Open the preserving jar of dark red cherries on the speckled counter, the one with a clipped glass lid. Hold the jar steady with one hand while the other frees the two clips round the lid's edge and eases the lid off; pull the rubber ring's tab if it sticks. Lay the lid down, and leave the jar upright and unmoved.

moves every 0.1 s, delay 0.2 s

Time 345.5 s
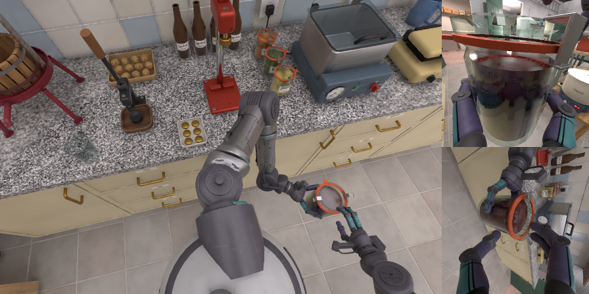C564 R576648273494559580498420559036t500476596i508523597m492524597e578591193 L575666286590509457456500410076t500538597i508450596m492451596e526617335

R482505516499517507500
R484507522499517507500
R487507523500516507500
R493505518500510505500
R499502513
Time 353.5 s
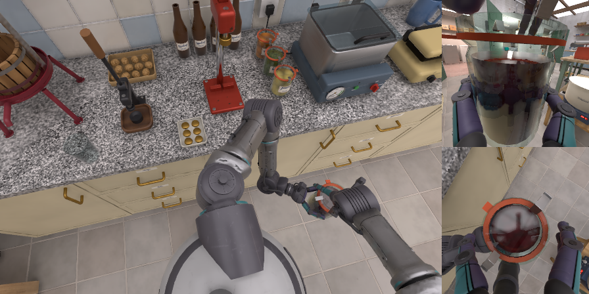C564 R577651286525593529576500435083t500446594i508553594m492553595e567588223 L577667285590495456457503410076t500538597i508450596m492451596e529622332

Rt500507500i500493501m500495500
Rt500498500i500499500m500499500
Rt500504503i500492502m500491503
Rt500516505i500483503m500482503
Rt500526504i500478503m500477503
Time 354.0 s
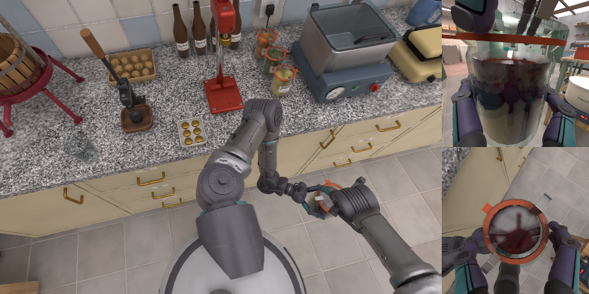C564 R577651286525593528575500434081t500452596i508545596m492545596e567588223 L577667285590495456457503410076t500538597i508450596m492450596e529622332

Ri500480502m500480502
Rt500530503i500477500m500477500
R499499499m500476500
R499498499
R500496500m500477501
R500495500
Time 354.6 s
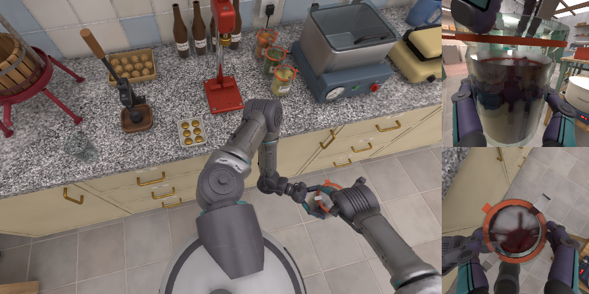C564 R577651286525593528575500434078t500453597i508542597m492542597e567588223 L577667285590495456457503410076t500538597i508450596m492451596e529622332

R500493500
R499492499
R499490499
R499487500
R500483500
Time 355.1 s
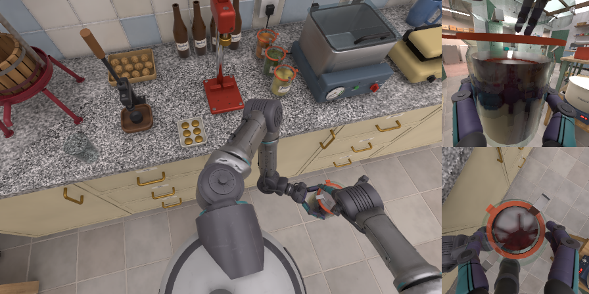C564 R577647286525593528575500434078t500453597i508542597m492542597e567586222 L577667285590495456457503410076t500538597i508450596m492450596e529622332

R500482500
R500489499
R499496499
hold
hold
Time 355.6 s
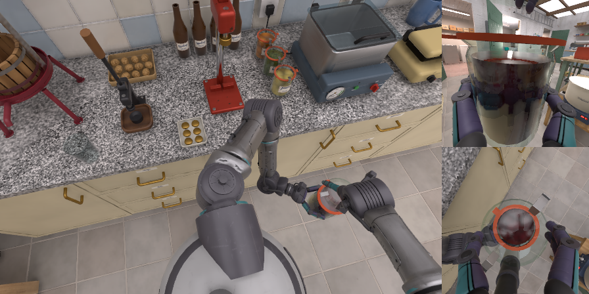C564 R577641286525593528575500434078t500453597i508542597m492542597e566584221 L577667285590495456457503410076t500538597i508450596m492450596e529622332

L499498504500499500500
R500499500 L498499510500498500500
L496500520500497500500
R501501499500501500500 L494501529500495500500
R508509497500505500500 L493502537500494500500
R516517494500509500500 L492503542500494500500
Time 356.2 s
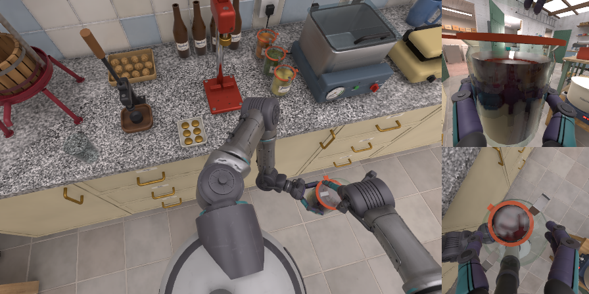C564 R577641286525593528575500434078t500453597i508542597m492542597e566584221 L576667291591495460460503409076t500538597i508450596m492451596e524621335

R520520493500511500500 L492503544500493500500
R521520492500512500500 L492502544500493500500
R521521492500512500500 L492502544500493500500
R521521492500512500500t500529504 L492503544501493500500
R521521493500511500500 L492503543501492500500e492499502
